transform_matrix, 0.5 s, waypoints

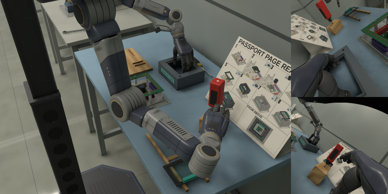R 341 -469 152, 47 47 -74, 53 52 67, 96, tips 15 -12 123, 21 106 124, 4 106 125, -13 107 122, -28 104 102. L 528 43 63, -9 -1 -100, 1 100 -2, 78, tips 15 -1 124, 21 -94 125, 4 -94 125, -12 -94 122, -27 -91 108. Base. Camera -153 -1082 845, 32 74 -59, 90 -44 -6
right matrix: -0.704 0.529 0.474 0.341 0.710 0.523 0.471 -0.469 0.001 0.668 -0.744 0.152; gripper: 0.096; thumb: 0.015 -0.012 0.123; index: 0.021 0.106 0.124; middle: 0.004 0.106 0.125; ring: -0.013 0.107 0.122; little: -0.028 0.104 0.102
left matrix: -0.996 0.015 -0.094 0.528 0.016 1.000 -0.015 0.043 0.093 -0.016 -0.996 0.063; gripper: 0.078; thumb: 0.015 -0.001 0.124; index: 0.021 -0.094 0.125; middle: 0.004 -0.094 0.125; ring: -0.012 -0.094 0.122; little: -0.027 -0.091 0.108
base: 0.000 0.000 0.000

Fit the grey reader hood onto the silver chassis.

right matrix: -0.704 0.529 0.474 0.342 0.710 0.524 0.470 -0.469 0.001 0.668 -0.745 0.152
left matrix: -0.996 0.014 -0.093 0.529 0.016 1.000 -0.015 0.043 0.093 -0.016 -0.996 0.064; gripper: 0.094; thumb: 0.013 0.010 0.123; index: 0.023 -0.110 0.121; middle: 0.004 -0.090 0.125; ring: -0.013 -0.110 0.119; little: -0.028 -0.103 0.104
